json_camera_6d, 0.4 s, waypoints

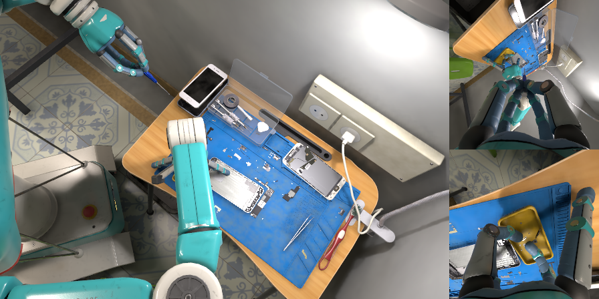R -83 52 808, -5 36 93, 8 -93 37, 10, tips 0 -12 111, 93 0 112, 0 11 111, -89 0 115. L -172 -167 652, 60 57 56, 42 -82 39, 4, tips 0 8 123, 8 0 123, 0 -9 123, -10 0 123. Base. Camera 785, 5 -36 -93
{"right": {"position": [-0.083, 0.052, 0.808], "rotation": [-0.995, -0.098, -0.019, 0.084, -0.927, 0.365], "gripper": 0.010, "thumb": [0.000, -0.012, 0.111], "index": [0.093, 0.000, 0.112], "middle": [0.000, 0.011, 0.111], "ring": [-0.089, 0.000, 0.115]}, "left": {"position": [-0.172, -0.167, 0.652], "rotation": [-0.684, 0.001, 0.730, 0.417, -0.820, 0.392], "gripper": 0.004, "thumb": [0.000, 0.008, 0.123], "index": [0.008, 0.000, 0.123], "middle": [0.000, -0.009, 0.123], "ring": [-0.010, 0.000, 0.123]}, "base": [0.000, 0.000, 0.000]}

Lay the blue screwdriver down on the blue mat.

{"right": {"position": [-0.082, 0.050, 0.804], "rotation": [-0.995, -0.098, -0.019, 0.084, -0.927, 0.365], "gripper": 0.011, "thumb": [0.000, -0.012, 0.111], "index": [0.095, 0.000, 0.110], "middle": [0.000, 0.012, 0.111], "ring": [-0.095, 0.000, 0.109]}, "left": {"position": [-0.172, -0.167, 0.652], "rotation": [-0.684, 0.001, 0.730, 0.417, -0.820, 0.391], "gripper": 0.000, "thumb": [0.000, 0.001, 0.118], "index": [-0.004, -0.003, 0.116], "middle": [0.001, 0.004, 0.116], "ring": [0.003, -0.003, 0.116]}, "base": [0.000, 0.000, 0.000]}
